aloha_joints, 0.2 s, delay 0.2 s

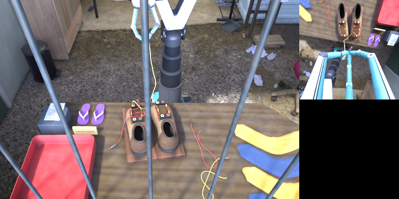R joints 123 56 -92 108 -65 107 -5, 392 -209 1242, 0 0 -100, -48 -88 0, 0, tips 0 -9 199, 5 3 199, -4 3 199. Torso joints 400. Base. Camera 1298 -305 1835, -69 8 -72, 14 99 -2
[2.147, 0.972, -1.609, 1.886, -1.127, 1.871, -0.090, 0.00, 0.000, -0.009, 0.199, 0.005, 0.003, 0.199, -0.004, 0.003, 0.199, 0.400, 0.000, 0.000, 0.000]

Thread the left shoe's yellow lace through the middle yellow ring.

[2.127, 0.990, -1.616, 1.925, -1.141, 1.845, -0.061, 0.00, 0.000, -0.003, 0.197, -0.004, -0.002, 0.195, 0.004, -0.002, 0.195, 0.400, 0.000, 0.000, 0.000]
